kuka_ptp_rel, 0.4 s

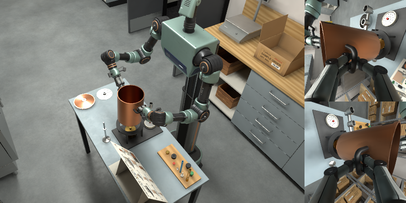R joints 8 21 112 70 -105 -64, 430 -151 1150, -2 70 -71, -1 71 71, 0, tips 0 -1 142, 12 5 145, -12 6 145. L joints 5 9 112 66 -102 -65, 427 81 1150, 1 -82 -57, -1 57 -82, 0, tips 0 4 143, 12 -3 146, -12 -3 146. Torso joints 932. Base. Camera 972 983 2363, -39 -56 -73, -84 54 3

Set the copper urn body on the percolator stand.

R: PTP_REL {A1 -0.79, A2 -1.48, A3 0.12, A4 -2.01, A5 0.39, A6 -0.01}
L: PTP_REL {A1 0.59, A2 -1.12, A3 -2.18, A4 -0.80, A5 -0.62, A6 -2.02}
SET_base({forward -0.1, left 0.3, turn_left 0.00})
